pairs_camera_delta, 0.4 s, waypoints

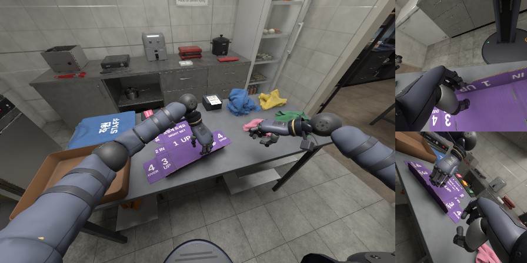R 254 41 568, -20 59 78, -78 -58 23, 9, tips 17 30 106, 18 64 108, 6 43 74, -10 40 66, -21 39 59. L 3 80 615, -14 60 79, -74 -60 32, 32, tips 15 -24 124, 21 -70 126, 4 -70 125, -12 -71 122, -28 -73 109. Base. Camera 1419, 0 -72 -70

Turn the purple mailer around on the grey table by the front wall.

R: position x=+0 y=+2 z=-3 grip=-1 thumb thumb_x=+1 thumb_y=+0 thumb_z=+0 index index_x=+0 index_y=+0 index_z=+0 middle middle_x=+0 middle_y=+0 middle_z=+1 ring ring_x=+0 ring_y=+0 ring_z=-1 little little_x=+0 little_y=+0 little_z=+0 | L: position x=+29 y=+16 z=-16 rotation rx=+0.5 ry=+14.2 rz=+18.0 grip=+1 thumb thumb_x=+0 thumb_y=+0 thumb_z=+0 index index_x=+0 index_y=-1 index_z=+0 middle middle_x=+0 middle_y=+0 middle_z=+0 ring ring_x=+0 ring_y=+0 ring_z=+0 little little_x=+0 little_y=+0 little_z=+0 | base forward=+0 left=+0 turn_left=+0.0
